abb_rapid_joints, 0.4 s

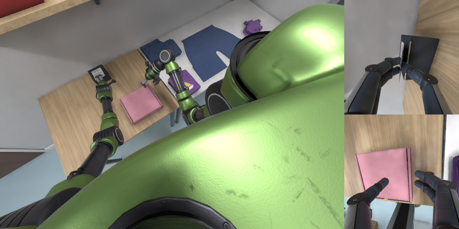R joints 7 7 112 58 -105 103, 519 -151 961, 17 24 -96, 0 -97 -24, 55, tips 0 -36 145, 12 36 147, -12 35 147. L joints -11 29 53 -13 -43 19, 826 119 890, 99 3 -17, -17 0 -99, 0, tips 0 5 145, 12 -7 146, -12 -8 146. Torso joints 653. Base. Camera 78 -30 1629, 26 -18 -95, -56 -83 0
T_ROB_R: MoveAbsJ [7.5,6.9,111.9,57.6,-104.8,103.2], vmax, fine, tool0;
T_ROB_R: g_MoveTo 54.8;
T_ROB_R: Set_thumb [0.0,-36.5,145.4];
T_ROB_R: Set_index [11.5,35.7,146.7];
T_ROB_R: Set_middle [-11.5,35.3,146.8];
T_ROB_L: MoveAbsJ [-11.3,28.5,53.4,-12.5,-42.7,19.1], vmax, fine, tool0;
T_ROB_L: g_MoveTo 0.0;
T_ROB_L: Set_thumb [0.0,5.1,144.8];
T_ROB_L: Set_index [11.5,-7.3,146.4];
T_ROB_L: Set_middle [-11.5,-7.6,146.1];
Set_torso [652.6];
Set_base [0.0,0.0,0.0];

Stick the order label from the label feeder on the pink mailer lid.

T_ROB_R: g_MoveTo 55.3;
T_ROB_R: Set_thumb [0.0,-36.4,145.5];
T_ROB_R: Set_index [11.5,35.8,146.6];
T_ROB_R: Set_middle [-11.5,35.0,146.6];
T_ROB_L: MoveAbsJ [-11.0,29.8,56.7,-9.0,-52.6,15.9], vmax, fine, tool0;
T_ROB_L: Set_thumb [0.0,-6.4,138.9];
T_ROB_L: Set_index [11.5,2.2,142.1];
T_ROB_L: Set_middle [-11.5,0.9,142.7];
Set_base [0.0,0.1,0.0];
